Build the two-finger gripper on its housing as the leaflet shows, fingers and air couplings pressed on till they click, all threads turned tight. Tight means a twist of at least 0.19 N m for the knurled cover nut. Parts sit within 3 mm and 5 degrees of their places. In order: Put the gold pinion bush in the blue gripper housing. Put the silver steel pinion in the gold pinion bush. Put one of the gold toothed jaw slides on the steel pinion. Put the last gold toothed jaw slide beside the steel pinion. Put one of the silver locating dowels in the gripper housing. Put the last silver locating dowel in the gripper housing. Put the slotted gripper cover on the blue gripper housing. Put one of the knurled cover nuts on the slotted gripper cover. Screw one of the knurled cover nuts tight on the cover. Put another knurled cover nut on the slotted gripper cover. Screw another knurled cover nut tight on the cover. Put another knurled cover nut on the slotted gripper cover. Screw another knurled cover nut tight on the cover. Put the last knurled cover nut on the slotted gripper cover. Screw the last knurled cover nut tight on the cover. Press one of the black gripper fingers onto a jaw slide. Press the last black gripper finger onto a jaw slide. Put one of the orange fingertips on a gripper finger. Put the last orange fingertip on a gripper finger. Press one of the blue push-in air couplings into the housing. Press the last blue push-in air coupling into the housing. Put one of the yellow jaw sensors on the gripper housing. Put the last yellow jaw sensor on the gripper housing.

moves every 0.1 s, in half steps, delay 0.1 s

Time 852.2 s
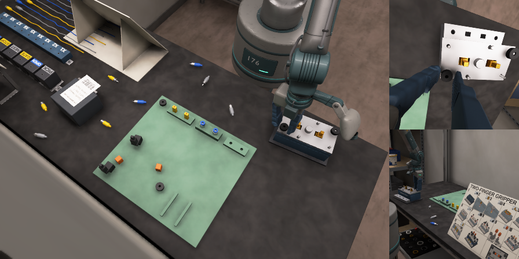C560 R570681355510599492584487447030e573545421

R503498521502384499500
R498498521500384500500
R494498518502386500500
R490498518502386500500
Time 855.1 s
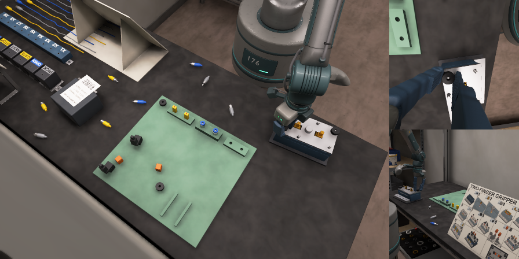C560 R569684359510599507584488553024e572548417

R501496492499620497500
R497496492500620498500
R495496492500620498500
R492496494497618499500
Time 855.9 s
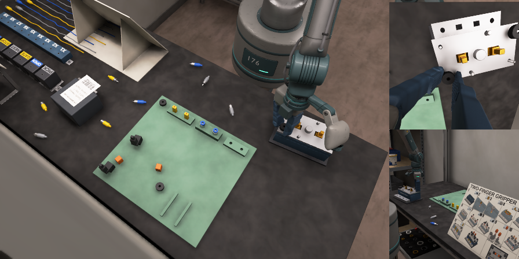C560 R568684354505599488548487413024e573545421

R486496505496608499500
R487496507496608500500
R487496508498608500500
R490496509498590501510
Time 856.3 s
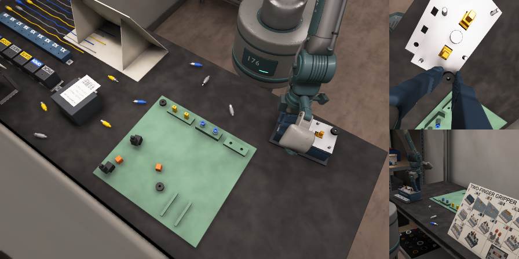C560 R565684354496599487475486404024e575545421

R495496507498550501506
hold
hold
hold
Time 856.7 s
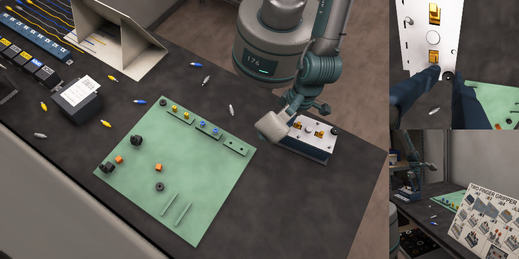C560 R564684355490599489439485422031e576545421

hold
R501496502500482500500
R506490498500444500500
R511486494500410500500
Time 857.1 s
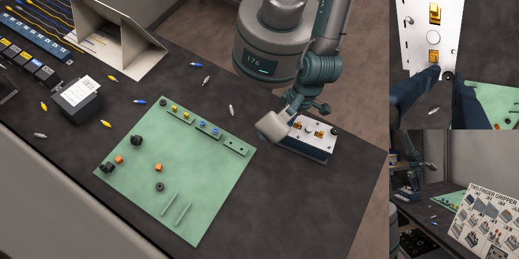C560 R564684355491599488443485419030e576545421

R513486494500396500500
R514490497500394500500
R515494503500392498500
R514496508500390498500
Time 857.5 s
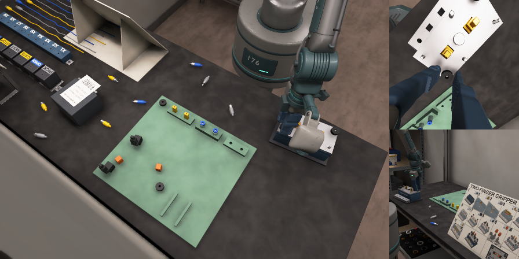C560 R566682353499599486506486401030e574544422

R514498511500388498500
R514498512503386499500
R512498515501384498500
R507496518501384499500
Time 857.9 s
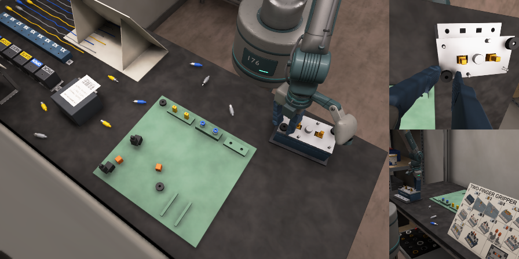C560 R569682355509599491575487435030e573545421

R504498521500384500500
R501498521500384500500
R497498519502384500500
R493498520502384500500
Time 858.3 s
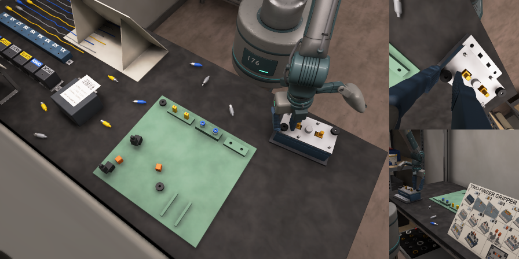C560 R571682358512599500599488511030e572546420

R489498518502386501500
R487498516502386501500
R484500513502384501500
R484504509501384502500
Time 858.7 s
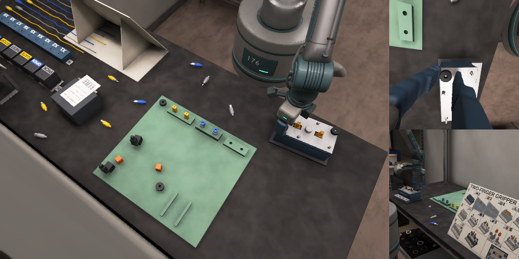C560 R569682361507599510560487579030e573547418

R484506504503386501500
R484510503502386501500
R484512499502384502500
R486512498502388502471
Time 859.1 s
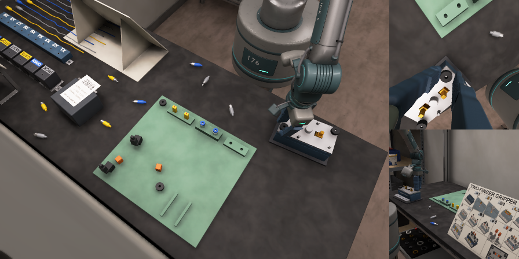C560 R565682362497599513483487598029e574548417

R494502494502426501500
R499498497500470500500
hold
hold
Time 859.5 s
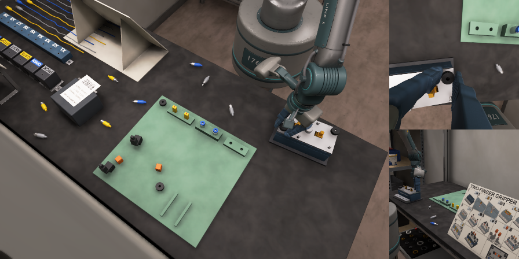C560 R564684360490599511435485574025e576548416

hold
hold
hold
R502496507500548500500
R508496509499594502500
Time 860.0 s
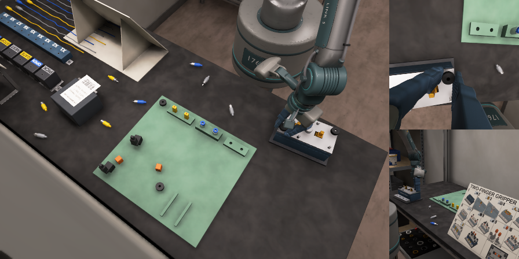C560 R564684360490599510436486576024e576548416

R511496509500616500500
R512496507498618499500
R512496504498618498500
R512496501500620500500
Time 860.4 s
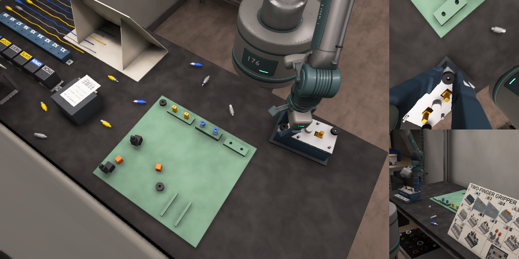C560 R567684361500599513510487599024e574549415

R510496499500620498500
R510496497499620498500
R508496494499618498500
R505496494500618500500
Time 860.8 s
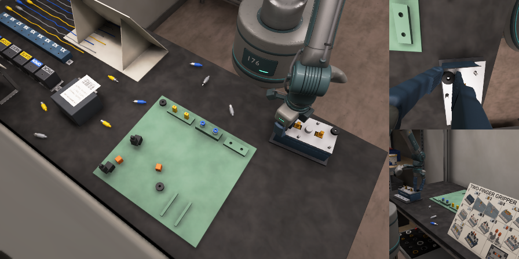C560 R569684359510599508579488560024e572548416

R504496493498620499500
R500496492499620498500
R497496492498620498500
R495496493500618498500
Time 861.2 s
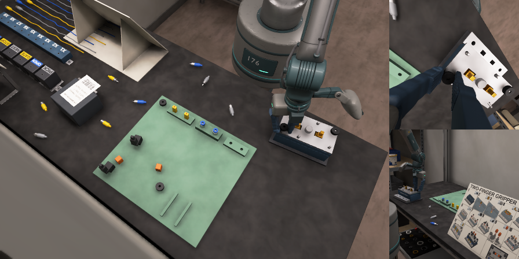C560 R569684357512599497598488482024e572547418

R492496494499618498500
R491496496497618499500
R490496498497616500500
R487496501498612499500
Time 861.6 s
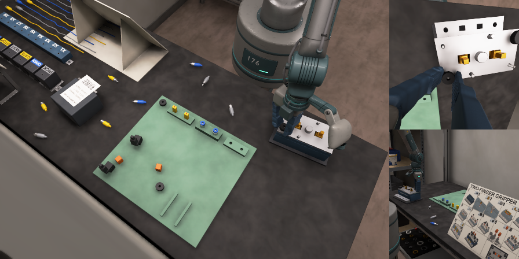C560 R568684355506599489554487417024e573546420

R488496503496608498500
R488496506496608499500
R488496507496608500500
R489496510498608500500
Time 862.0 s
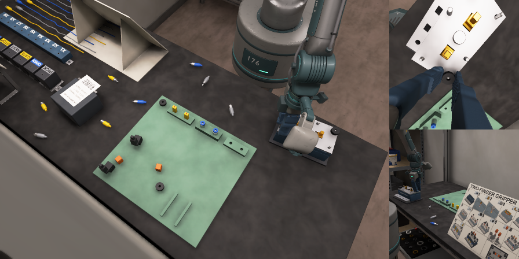C560 R565684354496599487482486403024e574545421

R491496510498590501510
R495496507498550501506
hold
hold
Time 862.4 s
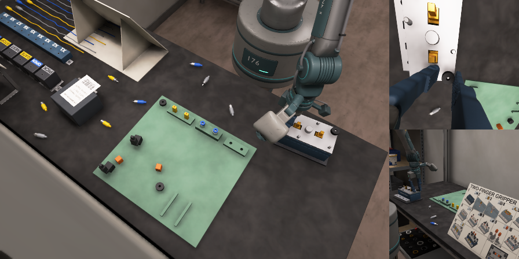C560 R564684355490599489438486423034e576545420

R503496503499482501500
R506490497500444500500
R510486494500410500500
R513486494500396500500
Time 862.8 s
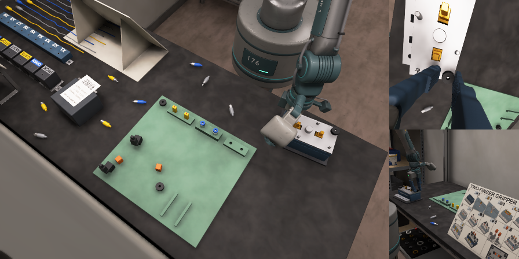C560 R564683354493599488459486410030e576545421

R514490498500394500500
R515494503500392498500
R516496506500390498500
R514498511500386498500
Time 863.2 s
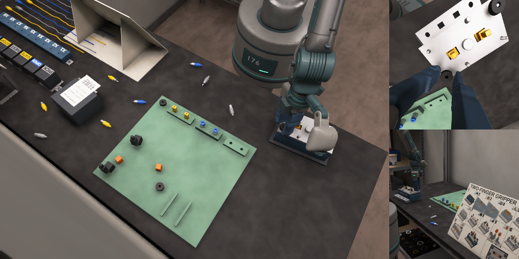C560 R568682354503599486532486406030e574544422

R515498512501384498500
R511496517501384498500
R507496518501384499500
R504498521502384499500
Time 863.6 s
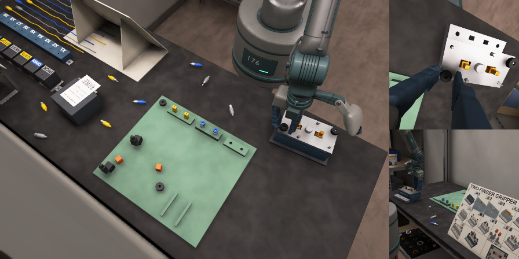C560 R570682356511599494590487459030e573545421

R502498521502384499500
R497498519500384500500
R493498520500384500500
R489498518502384500500
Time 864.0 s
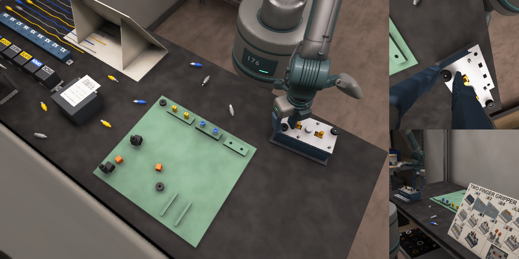C560 R570682360512599504591487539030e572546419

R488498516502384501500
R485500513502384501500
R484504509501384502500
R484508504501384502500
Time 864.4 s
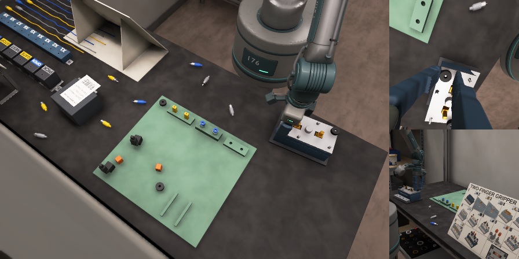C560 R567682362504599512533487593030e573547418

R484512503502384501500
R486512499502384502500
R486514496504388502471
R493508496502424501500
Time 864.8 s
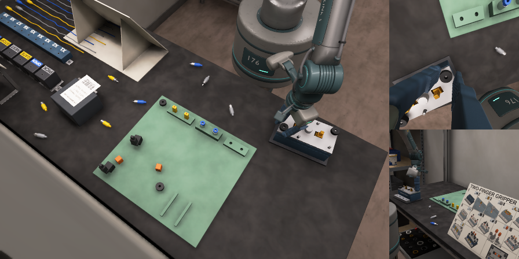C560 R564684361493599511454487588030e575548417

R498498499
R500496503499496502500
hold
hold
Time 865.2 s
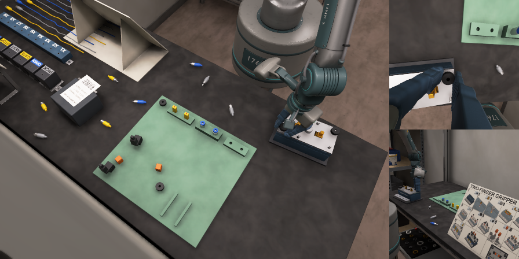C560 R564684360490599510434486574024e576548416

hold
hold
R504496508500548500500
R510496510500594500500
R512496510500618500500
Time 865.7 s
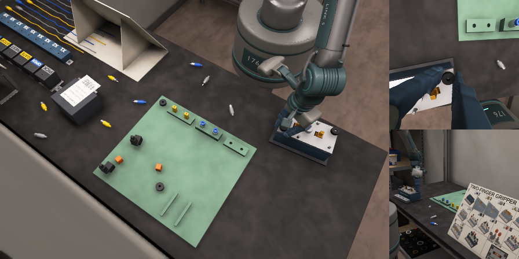C560 R564684361492599511451486586024e576548416

R514496508498618499500
R514496504498618498500
R514496501500620498500
R512496499500620498500
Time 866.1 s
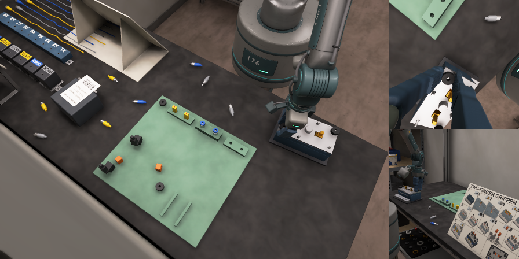C560 R567684361503599512529487595024e574549415

R512496497499620498500
R509496495499620498500
R506496492498620499500
R504496493498620499500
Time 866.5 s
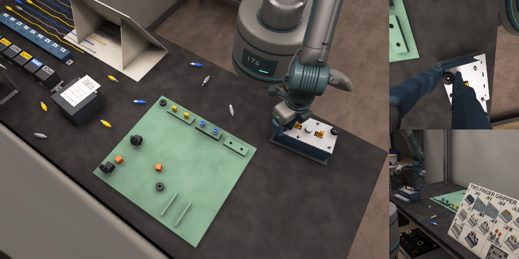C560 R569685359511599505590488543024e572548416

R500496492499618498500
R499496492498618498500
R495496493498620498500
R494496494497620499500
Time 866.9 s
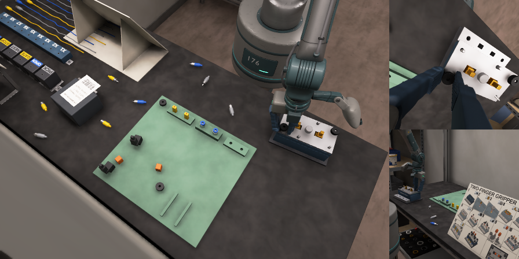C560 R569684356511599495592488464024e572547419

R491496496497620499500
R489496497499616499500
R488496499497612498500
R488496503496610498500
